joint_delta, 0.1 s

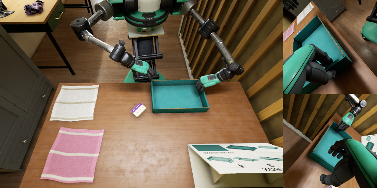R joints 91 46 -77 85 -64 71 130, 535 -117 158, -2 6 -100, 7 100 6, 60, tips 15 9 124, 21 84 125, 4 84 125, -13 85 121, -27 87 109. L joints 78 29 -56 38 -82 96 83, 597 246 44, 0 -1 -100, 21 98 -1, 5, tips 16 -36 124, 21 -56 125, 4 -55 125, -12 -54 122, -27 -53 109. Torso joints 230. Base. Camera 1051 -212 774, -54 9 -84, 17 99 0

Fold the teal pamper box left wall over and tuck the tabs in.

R500500500500500500500501t500500500i500500500m500500500r500501500l500500500 L507489498477497502489495t499484494i499508498m500504498r500502499l500501500 B500500500
